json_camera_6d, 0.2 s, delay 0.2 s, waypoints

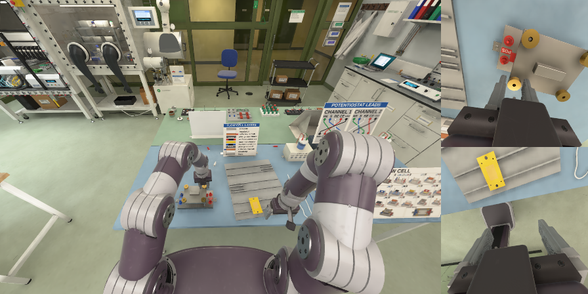R 258 307 661, 0 72 69, 100 -1 1, 94. L -96 229 872, 0 72 70, -99 9 -9, 33. Base. Camera 865, 0 -72 -69
{"right": {"position": [0.258, 0.307, 0.661], "rotation": [-0.011, -0.695, 0.719, 1.000, -0.008, 0.008], "gripper": 0.094}, "left": {"position": [-0.096, 0.229, 0.872], "rotation": [0.125, 0.691, -0.712, -0.992, 0.090, -0.087], "gripper": 0.033}, "base": [0.000, 0.000, 0.000]}

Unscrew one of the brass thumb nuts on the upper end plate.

{"right": {"position": [0.258, 0.307, 0.661], "rotation": [-0.011, -0.689, 0.724, 1.000, -0.008, 0.008], "gripper": 0.094}, "left": {"position": [-0.096, 0.230, 0.873], "rotation": [0.337, 0.655, -0.676, -0.942, 0.236, -0.241], "gripper": 0.020}, "base": [0.000, 0.000, 0.000]}
